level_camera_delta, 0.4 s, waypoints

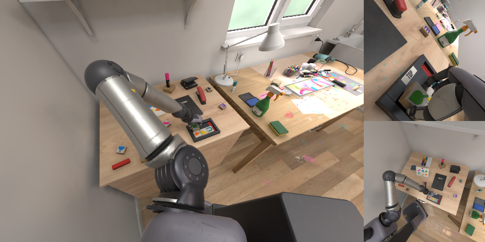R 76 565 406, 3 100 -5, 93 -1 37, 22, tips 13 15 104, 13 62 106, 6 38 53, -8 37 47. Base. Head -83 52. Camera 1409, 0 79 62, 100 0 0

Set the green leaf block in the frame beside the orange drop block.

R498511499506500503485t501518496i501483496m500500500r500500500 B500500500 E502500
